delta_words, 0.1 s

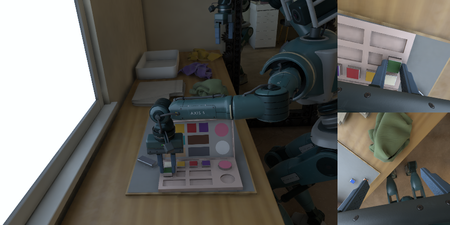R 244 293 1328, 0 100 0, 64 0 77, 110. L -49 560 714, 0 100 -1, -100 0 5, 27. Base. Camera 605, -4 45 89, 100 8 0

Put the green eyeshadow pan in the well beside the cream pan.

L down 6 close 3 B500500500
